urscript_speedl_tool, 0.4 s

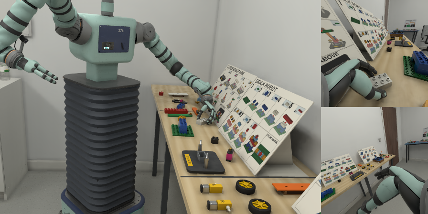R -372 198 986, 72 54 43, 52 0 -86, 81, tips 13 -10 103, 18 89 104, 3 90 105. L 246 446 1356, -48 73 -48, -70 0 71, 46, tips 12 -10 105, 18 -69 106, 3 -69 106. Base. Camera 464, 2 28 96, 100 -7 0

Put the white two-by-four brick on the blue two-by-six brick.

speedl(in_tool([0.000, 0.000, 0.000, 0.00, 0.00, 0.00]), a=5) # right
rq_move(0) # right
set_thumb([0.000, 0.000, 0.000]) # right
set_index([0.000, 0.000, 0.000]) # right
set_middle([0.000, 0.000, 0.000]) # right
speedl(in_tool([-0.001, 0.000, 0.001, 0.00, 0.00, 0.00]), a=5) # left
rq_move(144) # left
set_thumb([0.002, -0.012, 0.000]) # left
set_index([0.000, 0.017, 0.000]) # left
set_middle([0.003, 0.018, 0.000]) # left
set_base([0.000, 0.000, 0.000])
